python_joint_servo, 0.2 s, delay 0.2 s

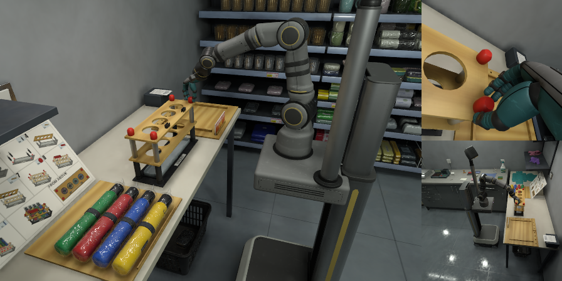R joints 18 4 10 111 -25 31 40, 506 -88 1069, 2 2 -100, 86 -51 0, 28, tips 13 19 105, 18 60 106, 3 59 105. Torso joints 579. Base. Camera 75 965 1524, 27 -82 -51, -95 -30 -2
arm.servo_j([0.306, 0.075, 0.167, 1.941, -0.435, 0.548, 0.705])
arm.gripper.move(0.028)
arm.move_thumb(0.013, 0.019, 0.105)
arm.move_index(0.018, 0.060, 0.106)
arm.move_middle(0.003, 0.059, 0.105)
torso.move(0.579)
base.move(0.000, 0.000, 0.000)

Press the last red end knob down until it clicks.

arm.servo_j([0.321, 0.109, 0.162, 1.844, -0.384, 0.599, 0.629])
arm.move_thumb(0.012, 0.019, 0.105)
arm.move_index(0.018, 0.059, 0.106)
